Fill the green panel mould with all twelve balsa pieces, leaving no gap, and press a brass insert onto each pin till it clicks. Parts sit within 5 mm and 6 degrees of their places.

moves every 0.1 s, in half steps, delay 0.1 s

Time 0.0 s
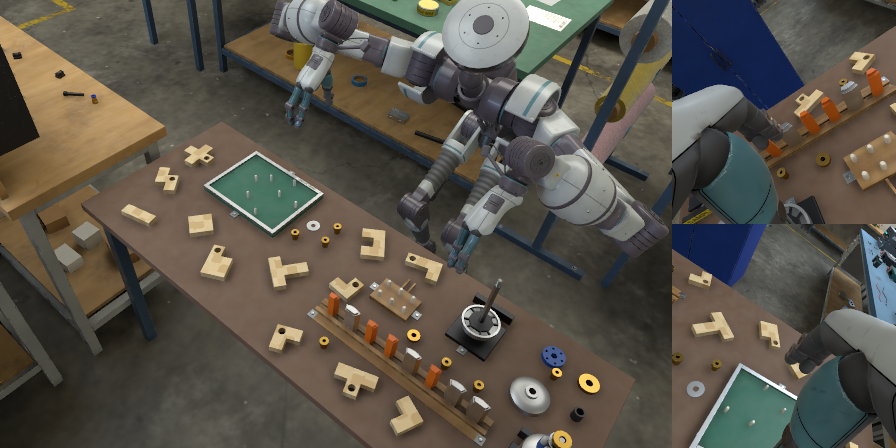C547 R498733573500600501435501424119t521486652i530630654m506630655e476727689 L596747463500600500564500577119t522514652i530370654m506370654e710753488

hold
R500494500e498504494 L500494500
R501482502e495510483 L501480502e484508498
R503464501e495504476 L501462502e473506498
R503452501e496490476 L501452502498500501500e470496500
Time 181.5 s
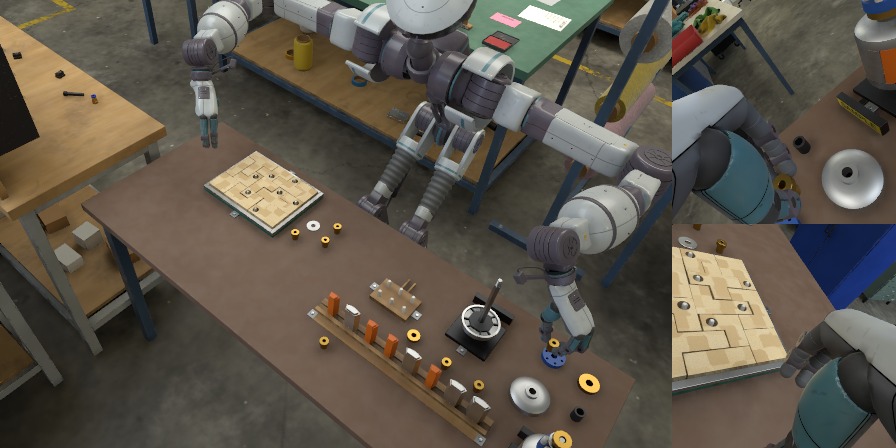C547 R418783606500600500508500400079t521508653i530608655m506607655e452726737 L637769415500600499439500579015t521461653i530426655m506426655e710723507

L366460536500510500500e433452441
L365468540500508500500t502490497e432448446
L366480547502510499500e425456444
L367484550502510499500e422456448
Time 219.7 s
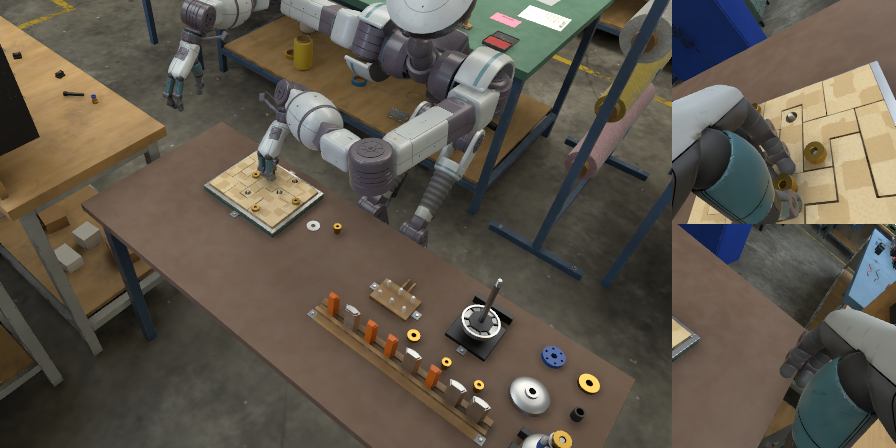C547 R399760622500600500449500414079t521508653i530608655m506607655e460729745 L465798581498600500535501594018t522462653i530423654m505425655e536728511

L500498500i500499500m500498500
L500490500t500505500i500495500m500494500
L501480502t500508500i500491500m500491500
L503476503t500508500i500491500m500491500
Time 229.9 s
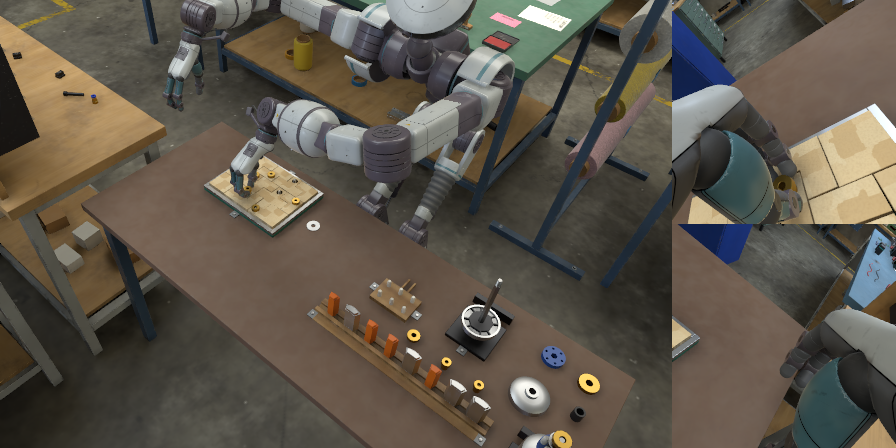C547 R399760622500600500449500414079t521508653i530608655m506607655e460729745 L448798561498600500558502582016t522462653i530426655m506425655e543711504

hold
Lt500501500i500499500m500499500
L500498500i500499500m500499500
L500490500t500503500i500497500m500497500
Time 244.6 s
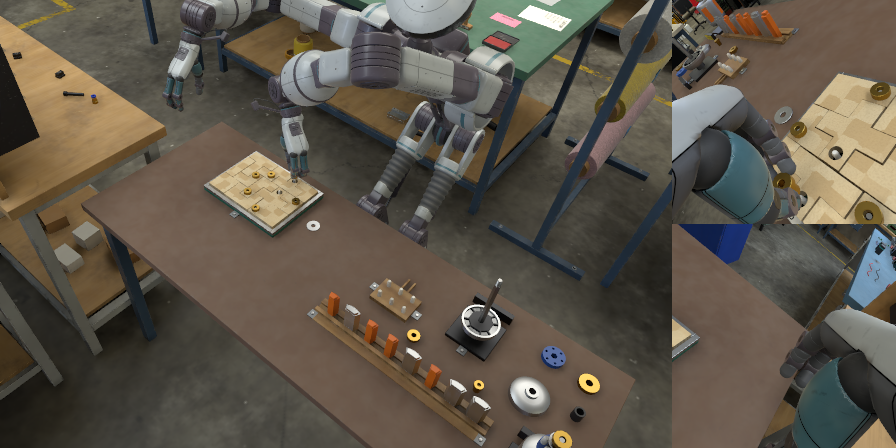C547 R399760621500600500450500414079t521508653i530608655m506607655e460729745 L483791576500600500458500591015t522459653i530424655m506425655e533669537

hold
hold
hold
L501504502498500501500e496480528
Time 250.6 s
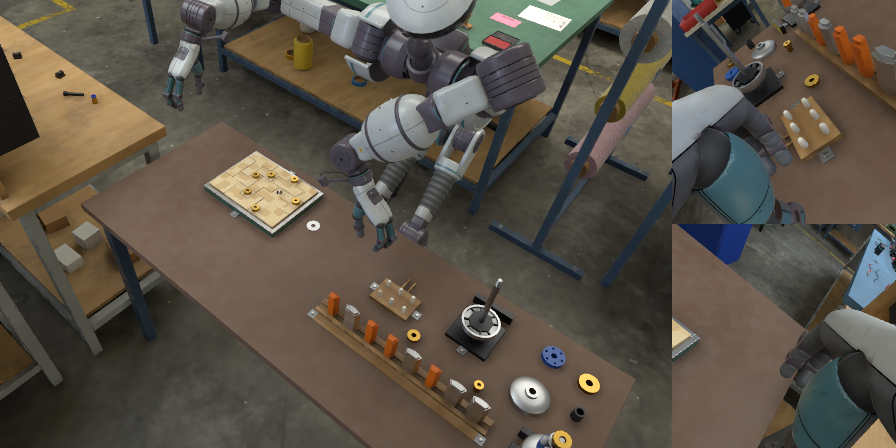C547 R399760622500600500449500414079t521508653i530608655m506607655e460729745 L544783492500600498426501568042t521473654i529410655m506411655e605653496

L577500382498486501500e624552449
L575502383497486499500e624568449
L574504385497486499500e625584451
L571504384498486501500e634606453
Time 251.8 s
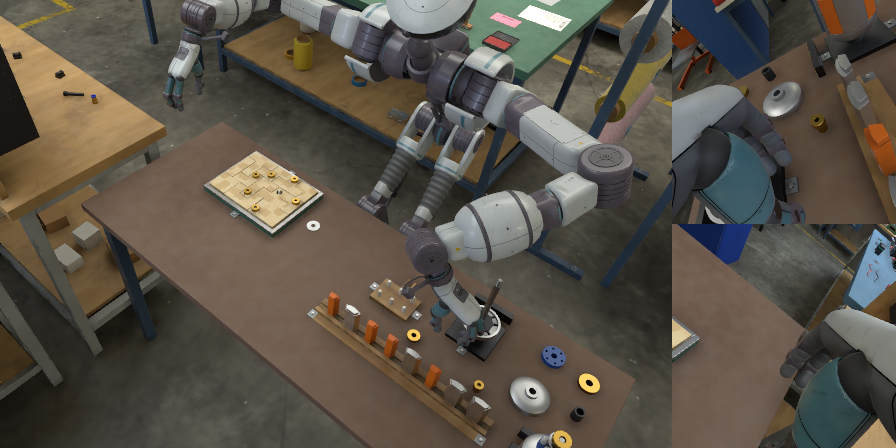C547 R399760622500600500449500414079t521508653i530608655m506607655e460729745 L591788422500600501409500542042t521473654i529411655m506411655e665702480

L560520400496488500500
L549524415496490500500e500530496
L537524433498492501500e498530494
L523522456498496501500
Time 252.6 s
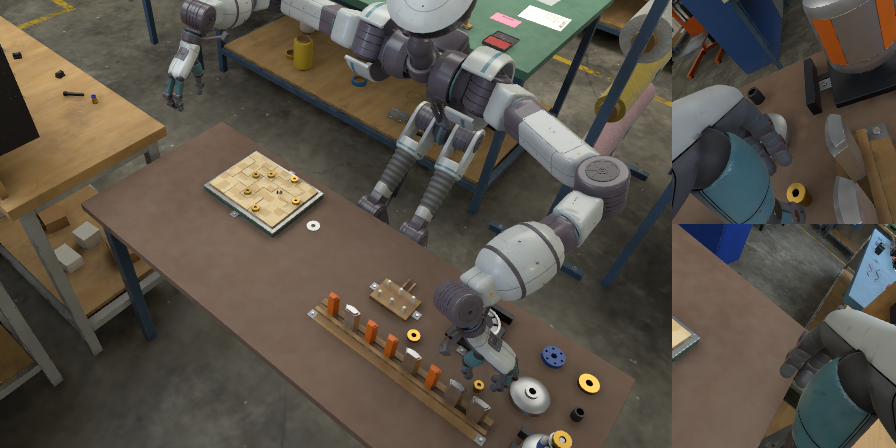C547 R399760622500600500449500414079t521508653i530608655m506607655e460729745 L604795402500600500406500535042t521473654i529411655m506411655e665709479

hold
L499500498
hold
Le491482499
Le485464500
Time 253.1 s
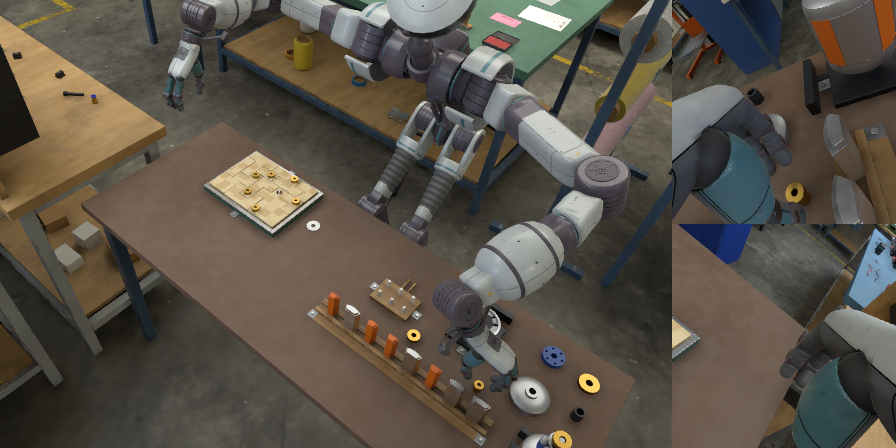C547 R399760621500600500449500414079t521508653i530608655m506607655e460729745 L604795402500600500406500535042t521473654i529411655m506411655e665708479

Le481454501
Le478456500
Le477456501
L500500500500498500500e475456502
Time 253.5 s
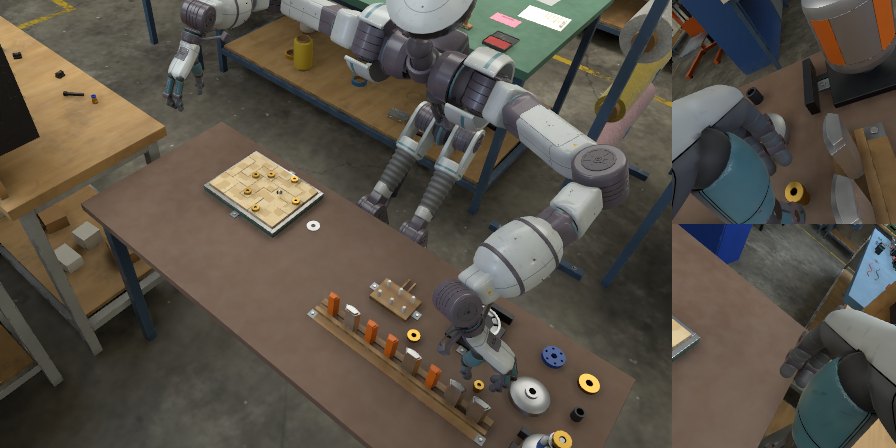C547 R399760622500600500449500414079t521508653i530608655m506607655e460729745 L604795402500600500406500535042t521473654i529411655m506411655e661699479

L501500502e473454502
Le482468503
hold
L502500499
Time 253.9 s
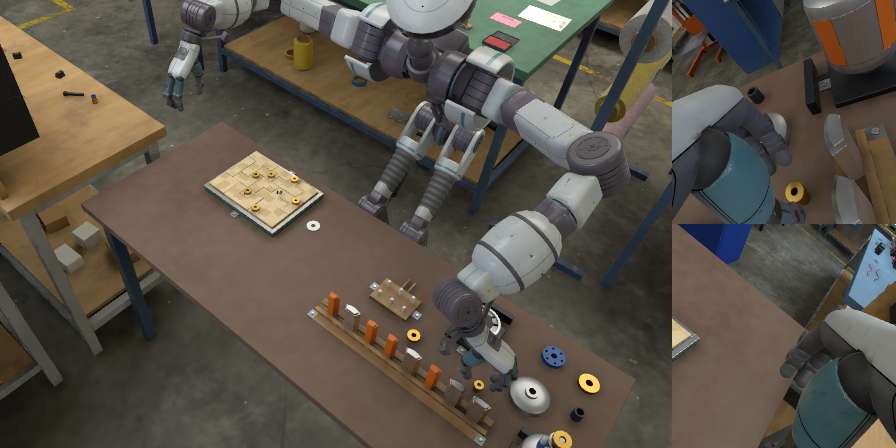C547 R399760622500600500449500414079t521508653i530608655m506607655e460729745 L604795402500600500406500535042t521473654i529411655m506411655e657693480

hold
hold
hold
L500512500t500498500i500504500m500503500
L501524502t500494500i500507500m500506500e505522496
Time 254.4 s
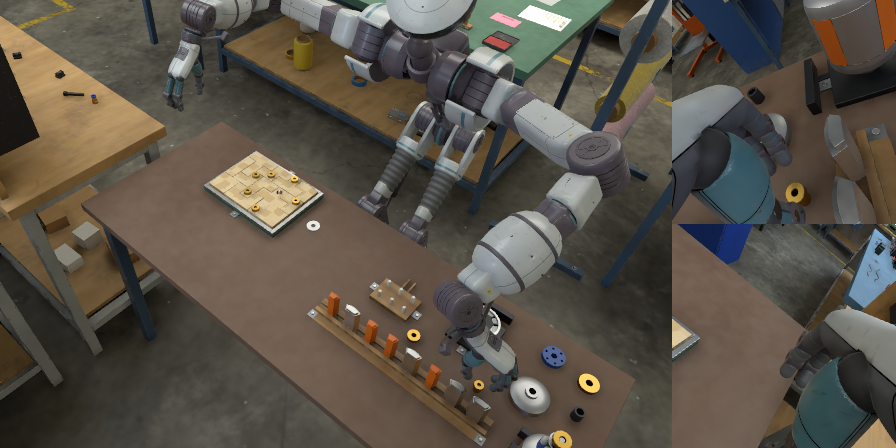C547 R399760622500600500449500414079t521508653i530608655m506607655e460729745 L604795402500600500406500535042t521473654i529411655m506411655e657693480

L501534502i500507500e511534495
L503534501t500495500i500507500m500506500e516540496
L502528499t500495500i500507500m500506500e511536495
L500518500t500495500i500507500m500506500e505524496
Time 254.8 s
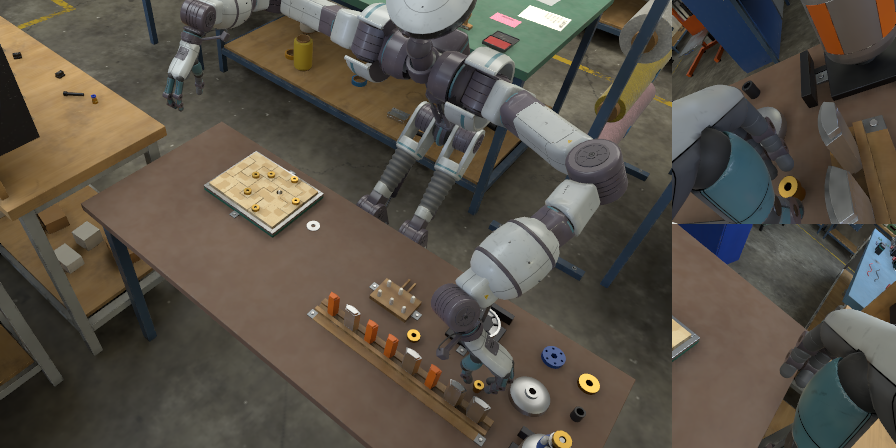C547 R399760621500600500449500414079t521508653i530608655m506607655e460729745 L604801402500600500406500535027t521467654i529420655m506419655e659701479

L498508501t500495500i500507500m500506500e501512497
Lt500495499i500507499m500506499
Lt500499499i500502499m500506499
Lt500497499i500504499m500501499
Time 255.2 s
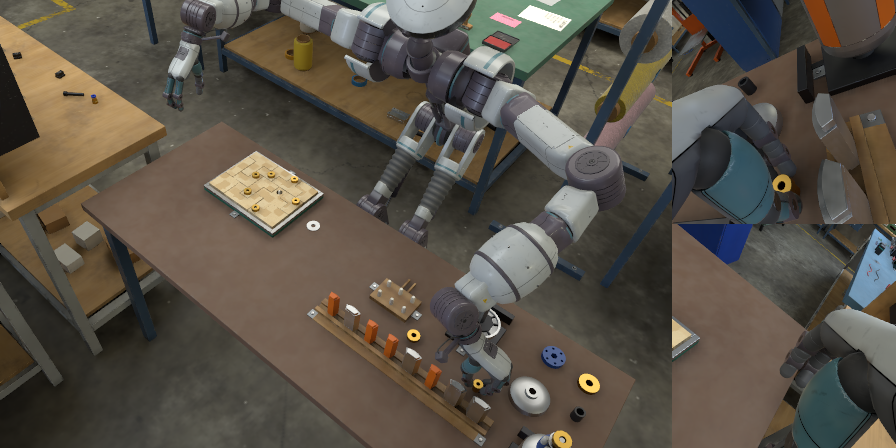C547 R399760622500600500449500414079t521508653i530608655m506607655e460729745 L604803402500600500406500535017t521463654i529426655m506426655e659702478

Lt500492498i500505498m500501499
Lt501491498i500506498
hold
Li500505499m500502499
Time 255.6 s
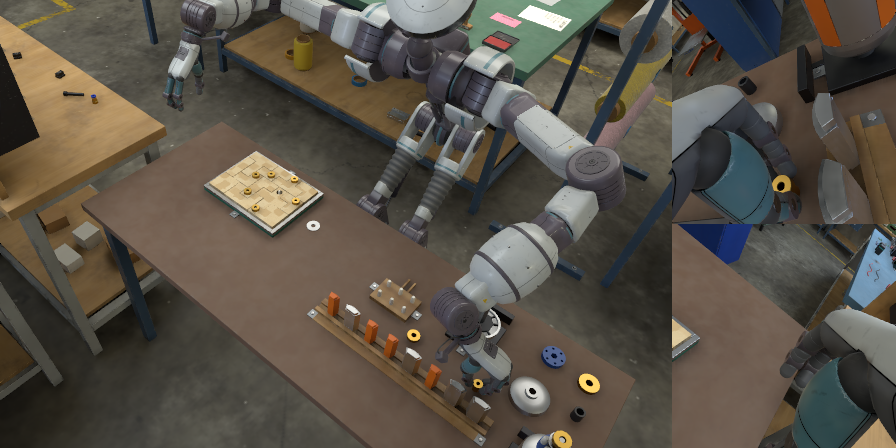C547 R399760621500600500449500414079t521508653i530608655m506607655e460729745 L604803402500600500406500535015t521462653i530427655m506426655e659702478

hold
Lt501492498
Li500506498
L500494500
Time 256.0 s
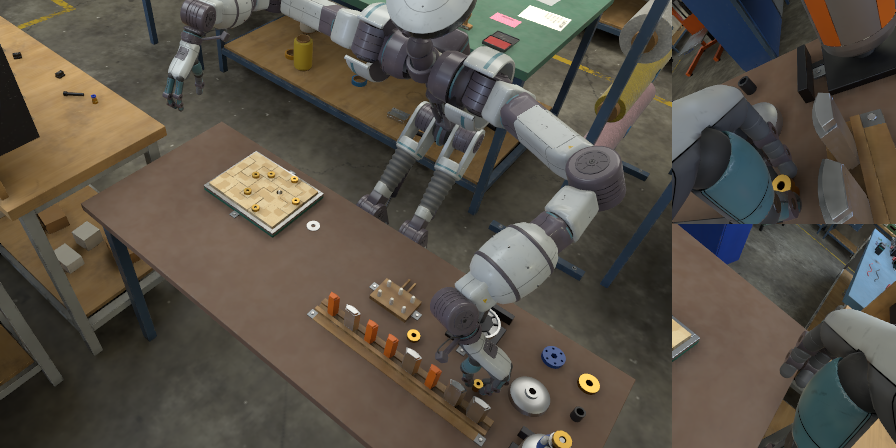C547 R399760622500600500449500414079t521508653i530608655m506607655e460729745 L604803402500600500406500535015t521462653i530427655m506426654e659702478

L500484500t501492498m500503499e512504504
L495466504e519508505
L488448513500502500500t501491498i499506498e529514508
L472434531500508500500e531520507
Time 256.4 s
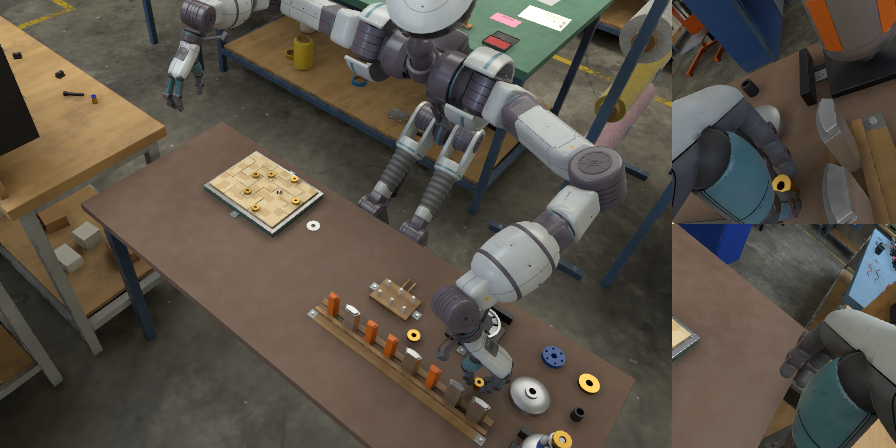C547 R399760621500600500449500414079t521508653i530608655m506607655e460729745 L603798403500600500406500535015t521462653i530428655m505426654e662703479

L454434558500512500500t501490498i499507498m501503499e526514506
L435440579500514500500
L424450594500516500500
L416460601502520499500e484480498
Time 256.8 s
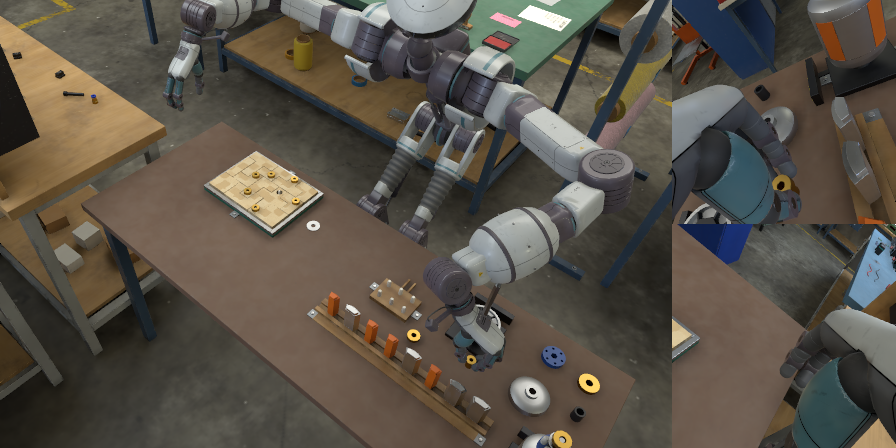C547 R399760621500600500449500414079t521508653i530608655m506607655e460729745 L594786414500600499409500542015t521461653i530427655m506426655e666704480

L413470605502520499500e472478494
L411476606502520499500e462476492
L414480607502520499500e455478490
L412484607502520499500e448478489
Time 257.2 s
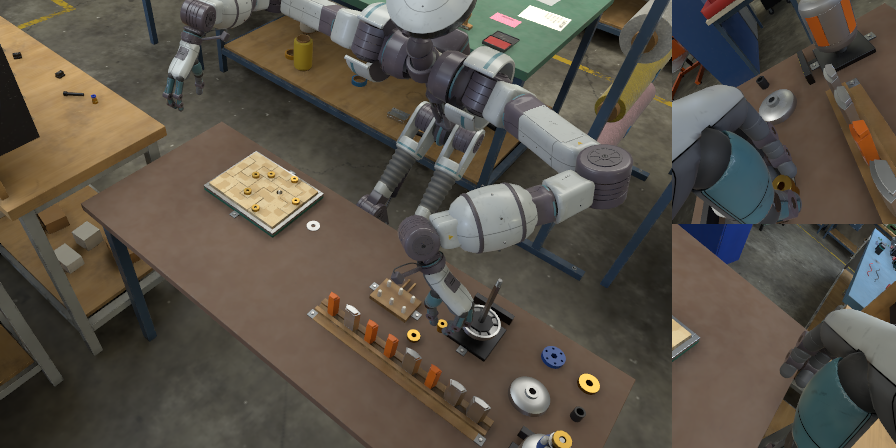C547 R399760622500600500449500414079t521508653i530608655m506607655e460729745 L577780435500600498416501554015t521461653i530428655m506426655e659700479

L412488607502520499500e439476488
L410492608503520501500e429468490
L410494608504520500500e419464492
L412496607504520498500e411466493
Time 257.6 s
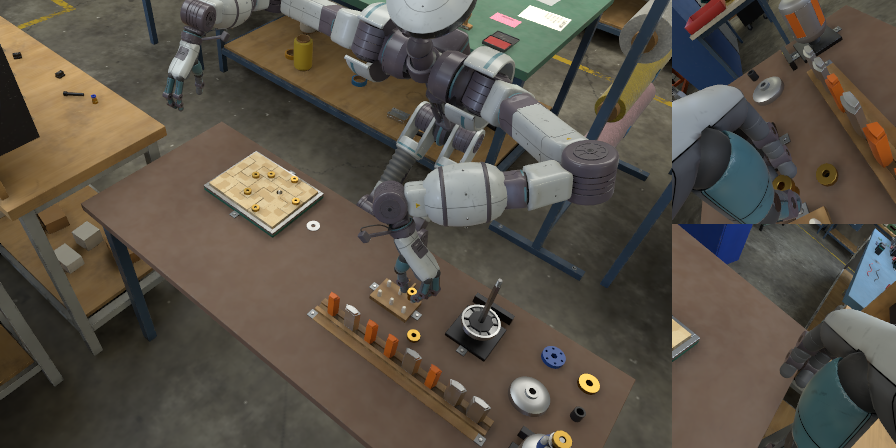C547 R399760621500600500449500414079t521508653i530608655m506607655e460729745 L559777456500600498424501565015t521461653i530428655m506426655e646694477

L412496607502520499500e407472495
L412500607502520499500e402478497
L413502609503520501500e397482501
L412502607503520501500e392484505
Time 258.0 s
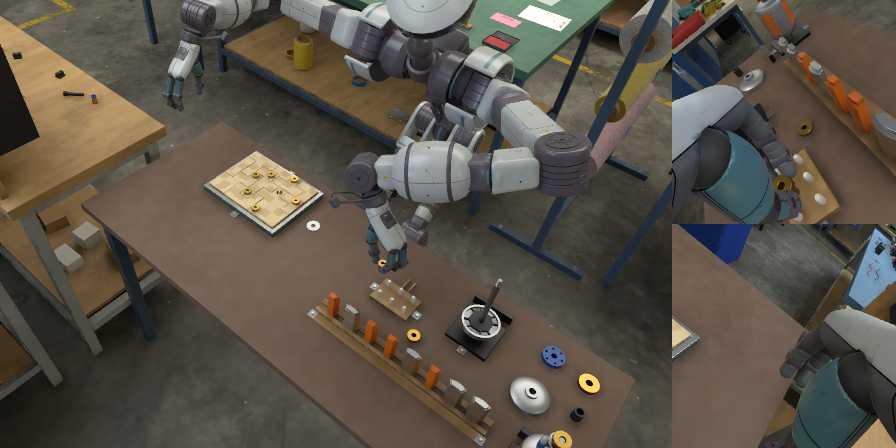C547 R399760622500600500449500414079t521508653i530608655m506607655e460729745 L542777477500600499434501575015t521461653i530428655m506426655e626689476

L412502607503520501500e387488510
L412504607502520499500e382492514
L412506607502520499500
L413508605500520500500e385514519
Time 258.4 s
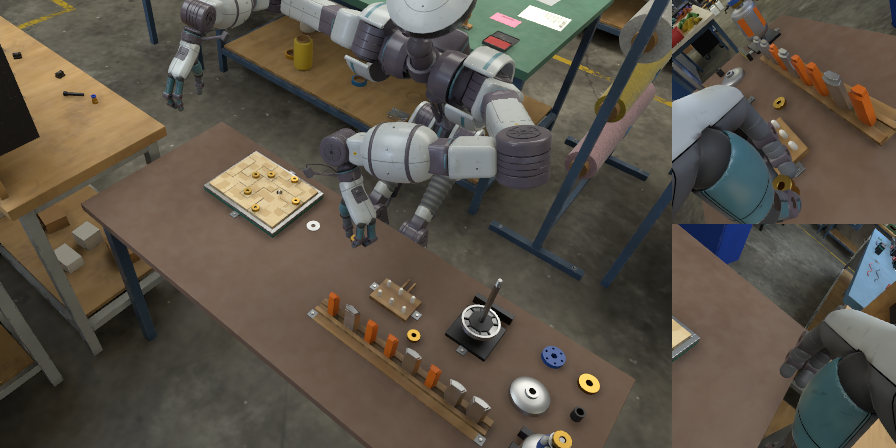C547 R399760621500600500449500414079t521508653i530608655m506607655e460729745 L524777499500600499445501583015t521461653i530428655m506426655e603687479

L413508605501520502500e385518526
L413512605503520501500e384510535
L413510605503520501500
L414514607500520500500
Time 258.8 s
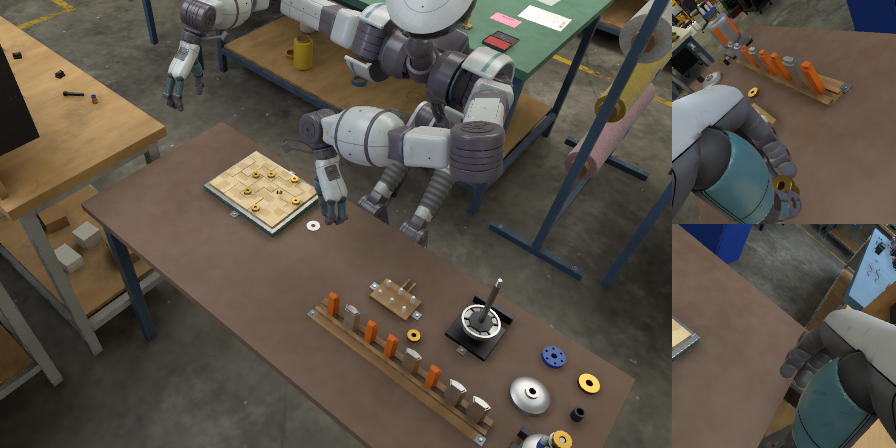C547 R399760621500600500449500414079t521508653i530608655m506607655e460729745 L506779520500600499457501590015t521461653i530428655m506426655e579689486

L413516605501520502500e388510555
L413520605501520502500e391514560
L416520601501520502500e398514563
L423522597500520500500e404520566
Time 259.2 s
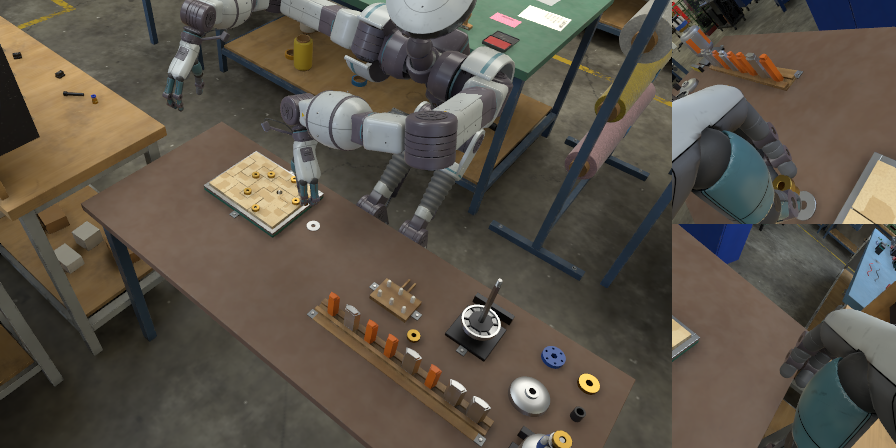C547 R399760622500600500449500414079t521508653i530608655m506607655e460729745 L489783541500600499470501595015t521461653i530428655m506426655e556692498

L430524587501518502500e417520562
L441528572501514502500e431524554
L453530554501510502500e449534538
L467526535501508502500e470542517
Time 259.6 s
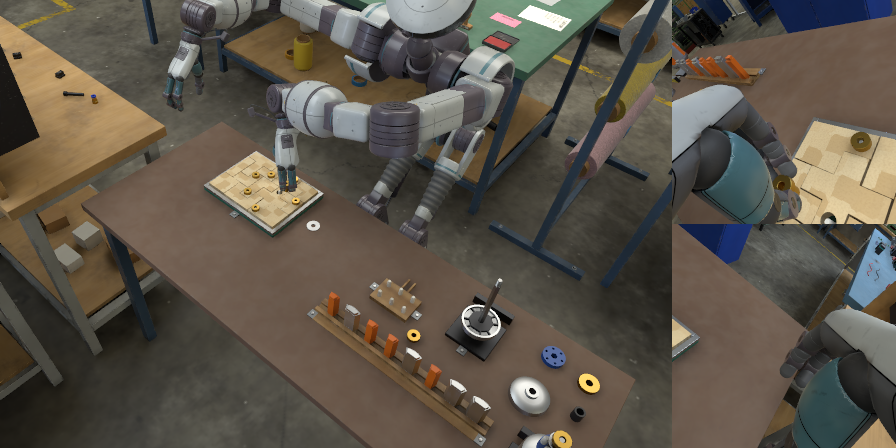C547 R399760622500600500449500414079t521508653i530608655m506607655e460729745 L476788558500600499481501598015t521461653i530428655m506426655e541697509

Re499504498 L482522520e484548502
L495516509e494538496
hold
L500502500
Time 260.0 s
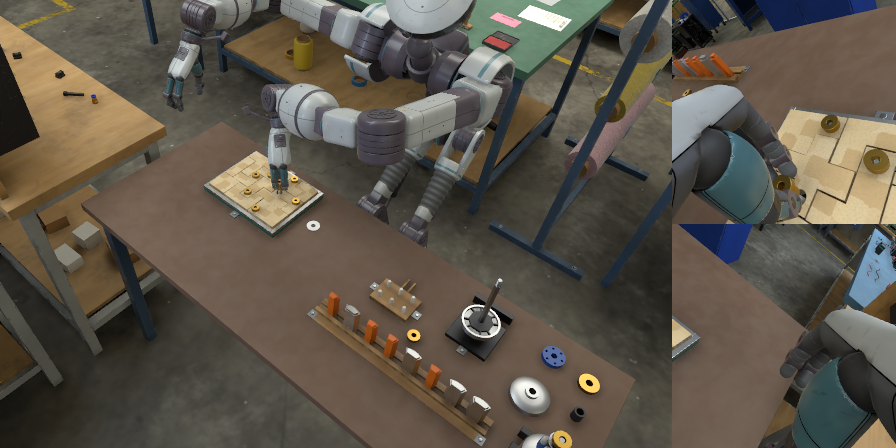C547 R399760621500600500450500414079t521508653i530608655m506607655e460730745 L472792562500600499483501599015t521461653i530428655m506426655e539704510

hold
hold
L502506499501500502500
L504512500499500503500
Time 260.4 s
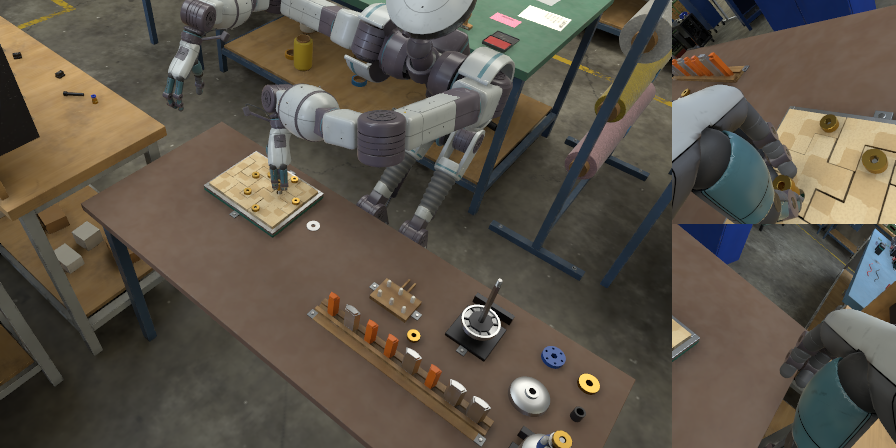C547 R399760622500600500449500414079t521508653i530608655m506607655e460730745 L472792562500600499483501599015t521461653i530428655m506426655e539704509

L504514498
L500514500
L500514500
L500516500
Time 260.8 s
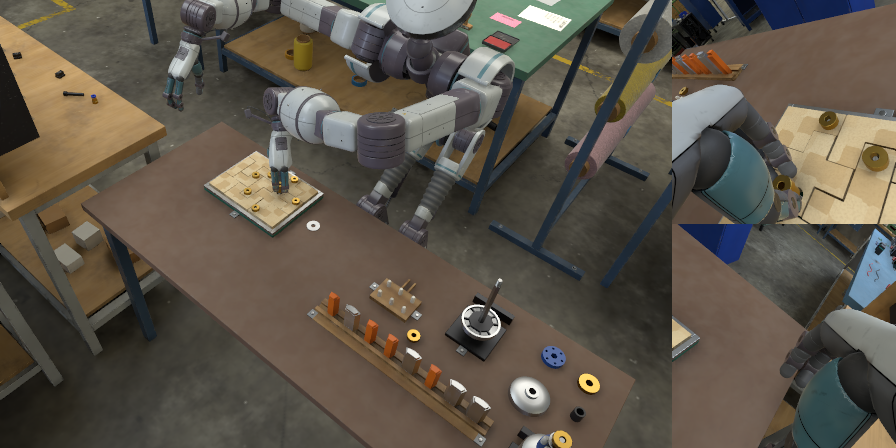C547 R399760622500600500449500414079t521508653i530608655m506607655e460730745 L472795562498600499483501599015t521461653i530428655m506426655e539706509

L500516500
L500514500e500524496
L500510500e500524496
hold
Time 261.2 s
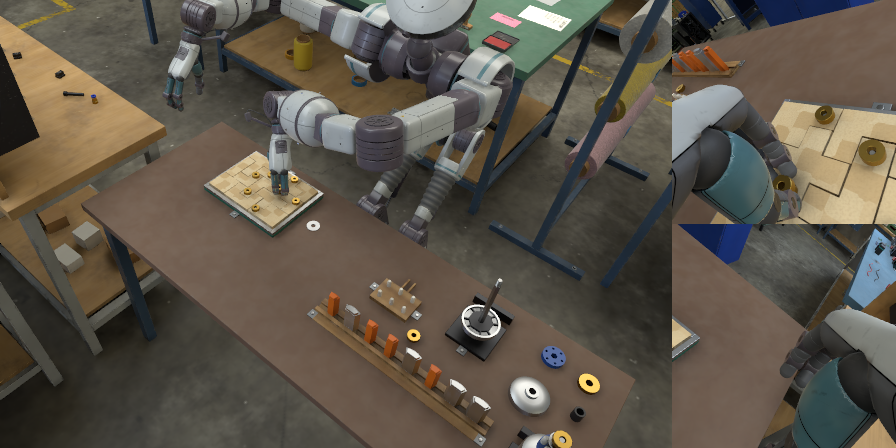C547 R399760622500600500449500414079t521508653i530608655m506607655e460729745 L472798562499600499483501599015t521461653i530428655m506426655e539710509

hold
hold
hold
L500500500t501495499i500504499m500502499
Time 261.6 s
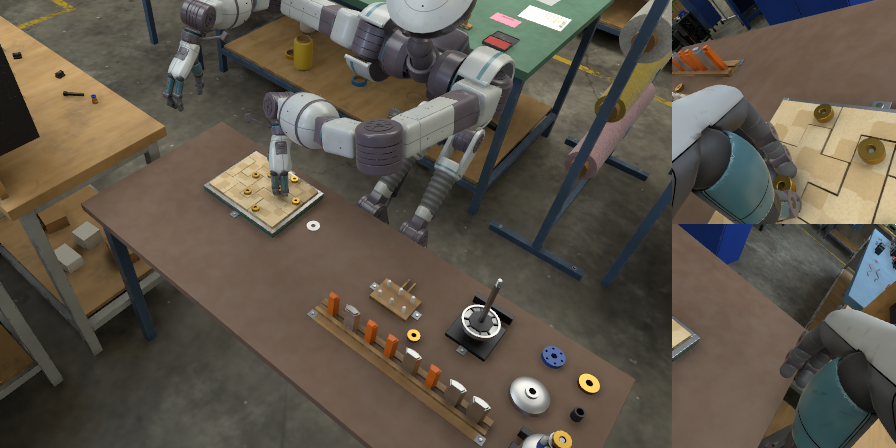C547 R399760622500600500449500414079t521508653i530608655m506607655e460729745 L472798562499600499483501599015t521461653i530428655m506426655e539710509

L500502500t500501500i500501500m500501500
Li500499500m500499500
L500502500
Lt500500499i500499500m500498500
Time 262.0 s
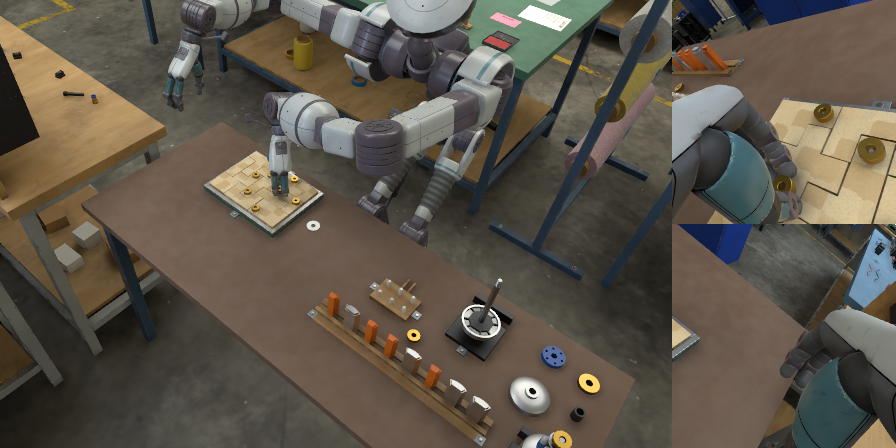C547 R399760622500600500449500414079t521508653i530608655m506607655e460729745 L472798562499600499483501599018t521463653i530426655m506425655e539711509

L500498500t500501500i500499500
L500488500t500505500i500495500m500494500
L500480500t500508500i500489499m500492499
L502474504t500509500i500488499m500491500
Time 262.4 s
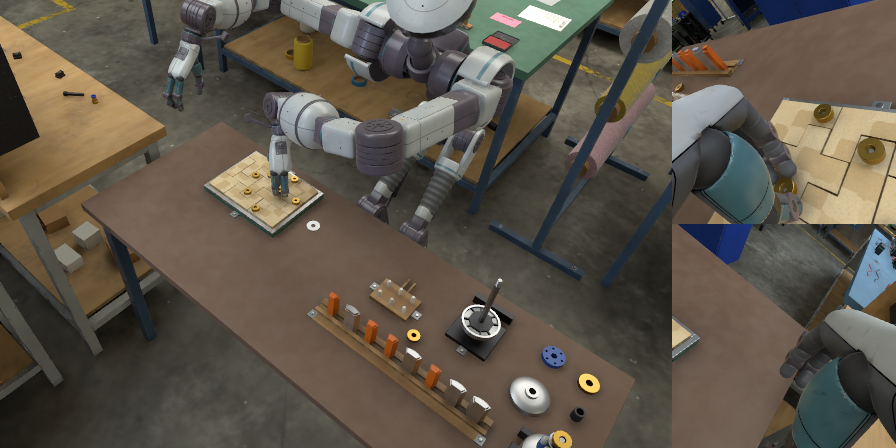C547 R399760622500600500449500414079t521508653i530608655m506607655e460729745 L472797562498600499483501599025t521466653i530423655m506420655e539710509

L503476512t500505500m500494500
L504484526t500501500e494516502
L507496538502500499500t500499500e488540507
L506504536e485542511
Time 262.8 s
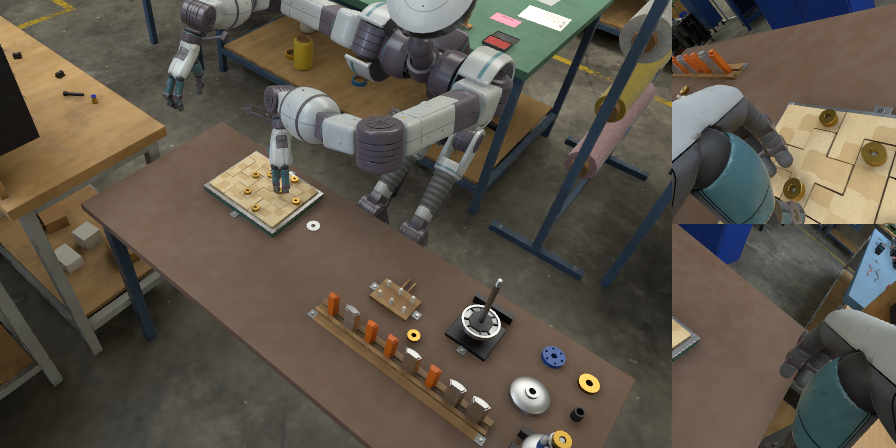C547 R399760622500600500449500414079t521508653i530608655m506607655e460730745 L473793565498600499483501599039t521472653i530413654m506413655e538712509

L504508524501500497500e489526509
L503518512e494530502
L502524504e499536498
L500528500e502544495
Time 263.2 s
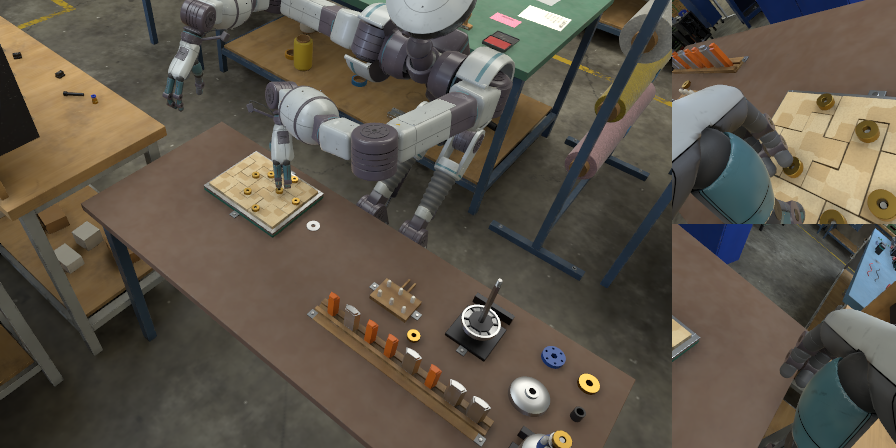C547 R399760622500600500449500414079t521508653i530608655m506607655e460730745 L474795570500600500483500599039t521472653i530413654m506413655e536719510

L500528500e501542497
L501534502i500499501e500538500
L499538503
L499538503
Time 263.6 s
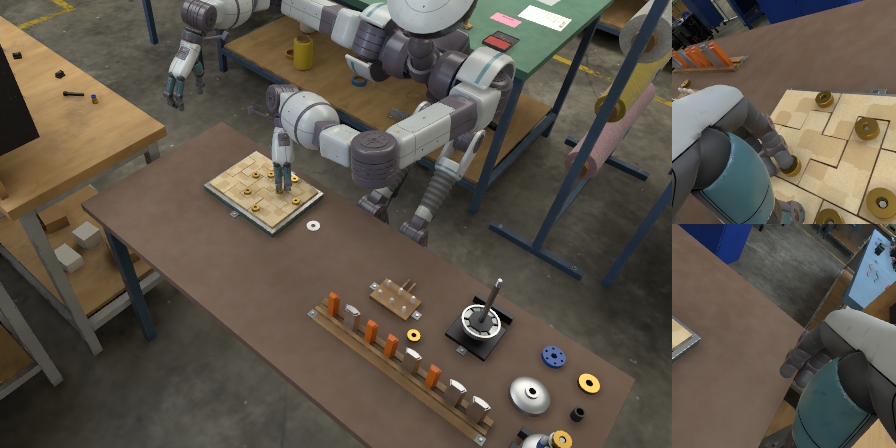C547 R400760622500600500450500414079t521508653i530608655m506607655e460729745 L474797570498600497483503598038t521472653i530415653m506413655e536723511

Li500497502
Li500497503
Li500496503
hold
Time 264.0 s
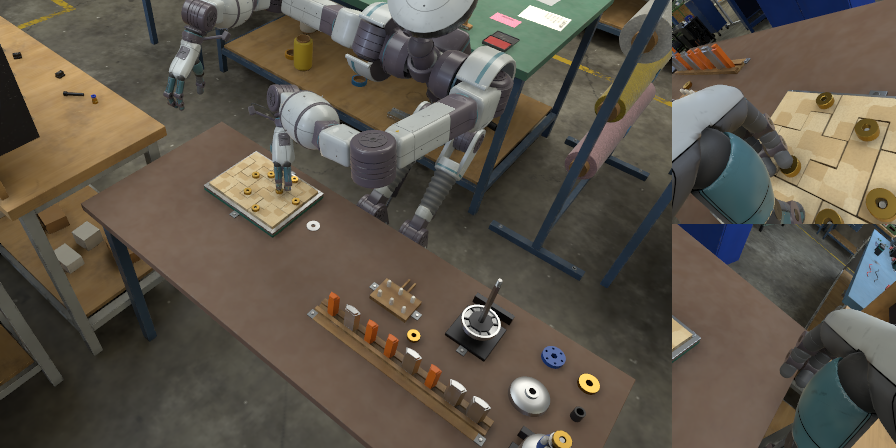C547 R400760622500600500449500414079t521508653i530608655m506607655e460730745 L474797570498600495483504598037t521472653i529415654m506413655e536723511

L500524500507500497500t500504500i501490502m500496500
L500498500504500498500t500507500i501485502m500492500e503486497
L505474496502504499500t500510500i501480501m500490500e508462493
L511456491502510499500t500511500i500479500m500489500e517450484
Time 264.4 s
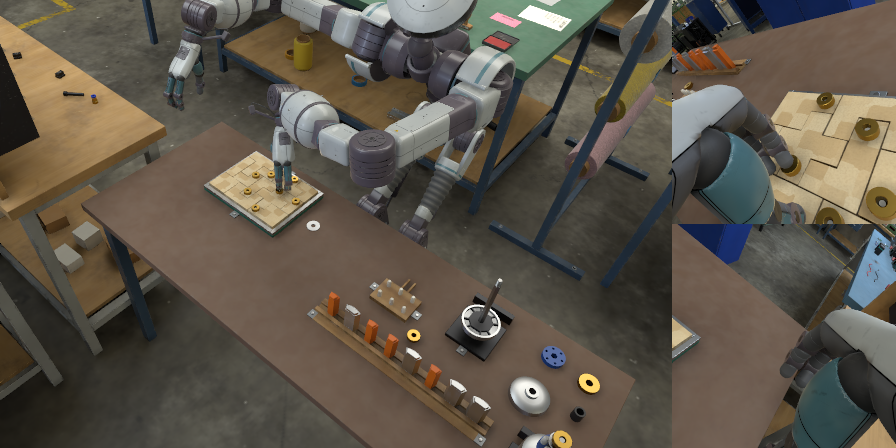C547 R399760622500600500449500414079t521508653i530608655m506607655e460730745 L474796570498600495483505598050t521477653i530405656m506407655e536719511

L524442486504522498500t500511500i500491499m500490500e534432471
Re499504498 L539438480504536498500t500511500i499496499m500490500e551394466
Re500496500 L551436472504548498500i500500499e573362461
L558436468504554498500e592378451
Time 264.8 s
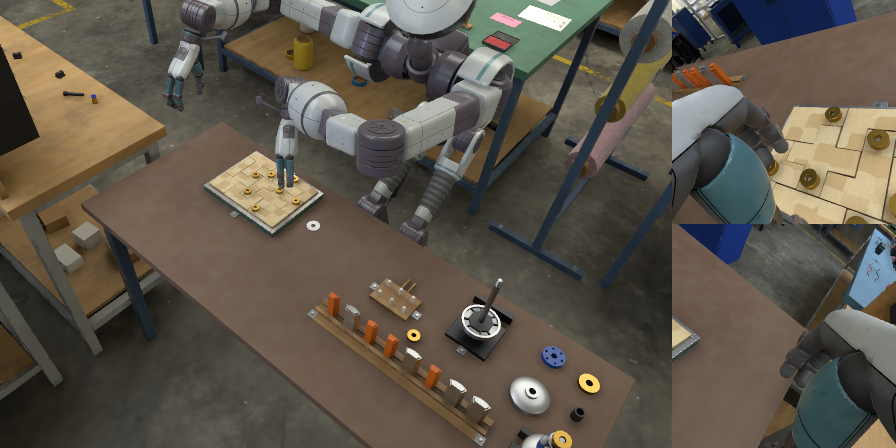C547 R399760622500600500449500414079t521508653i530608655m506607655e460730745 L480785567497600496501504600077t521490653i530392655m506394655e545699505

L559444469505554496500e600420444
L552454470503548497500
L541466474503540497500
L533478480501532497500
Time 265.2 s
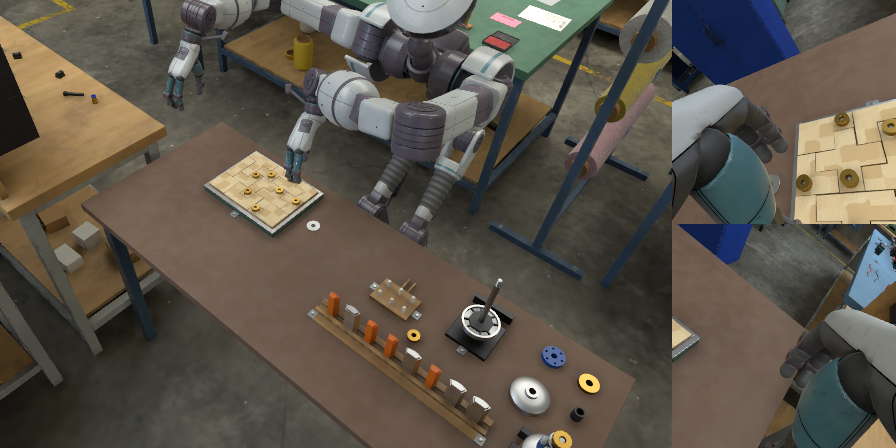C547 R399760621500600500450500414079t521508653i530608655m506607655e460729745 L491774561498600498536502593080t521492653i530392654m506392655e564687495

L523490488501524497500
L515500494502514499500
L507506495502508499500
hold
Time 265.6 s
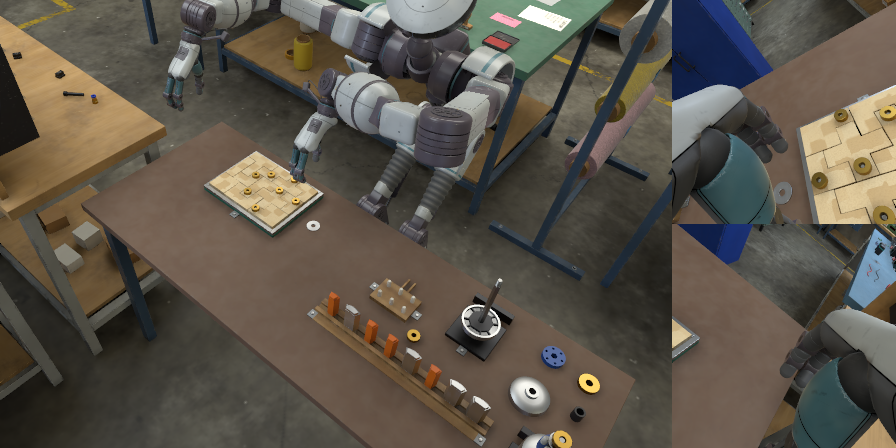C547 R399760622500600500449500414079t521508653i530608655m506607655e460729745 L495772559499600500550501587080t521492653i530392654m506392655e571687490

hold
hold
L501500502
hold
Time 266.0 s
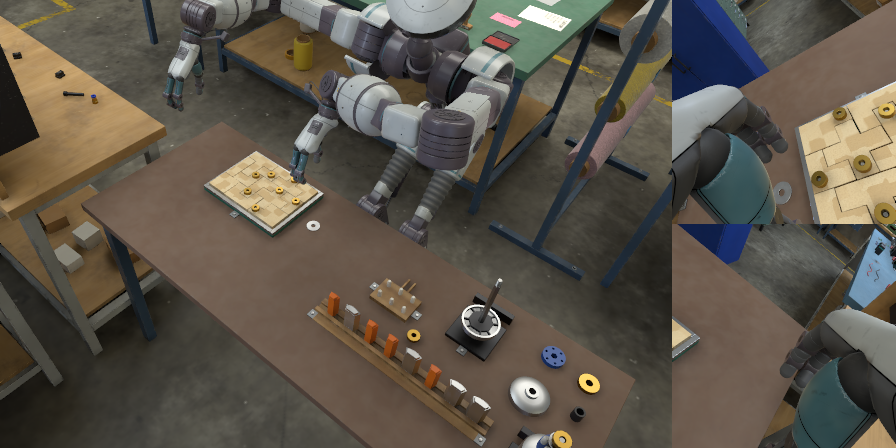C547 R399760622500600500449500414079t521508653i530608655m506607655e460729745 L495773558499600500551500586080t521492653i530392654m506392655e571688490

hold
hold
hold
hold
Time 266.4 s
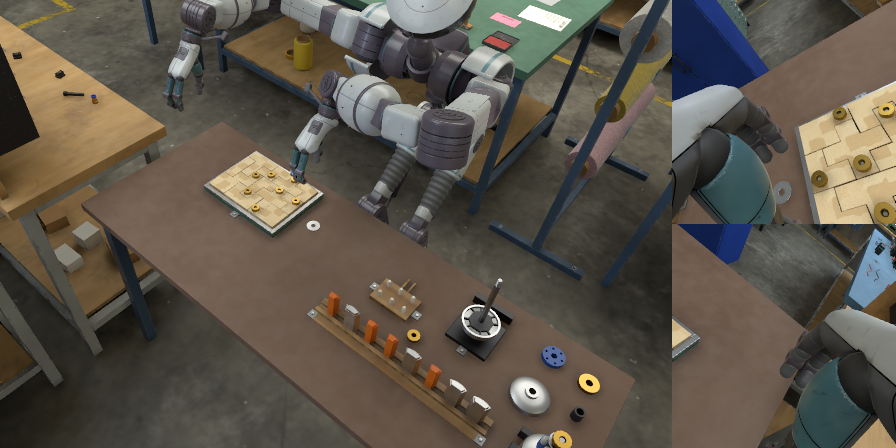C547 R399760622500600500449500414079t521508653i530608655m506607655e460729745 L495773558499600500551500586080t521492653i530392654m506392655e571688490

hold
hold
hold
hold
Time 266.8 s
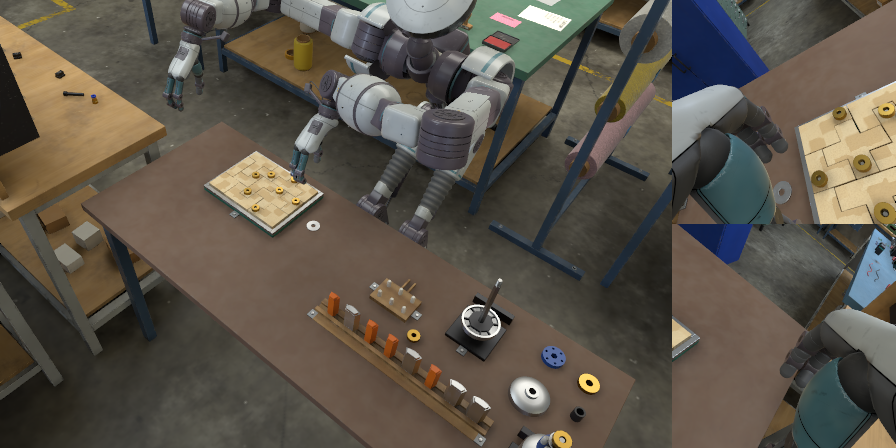C547 R399760622500600500449500414079t521508653i530608655m506607655e460729745 L495773558499600500551500586080t521492653i530392654m506392655e571688490

done
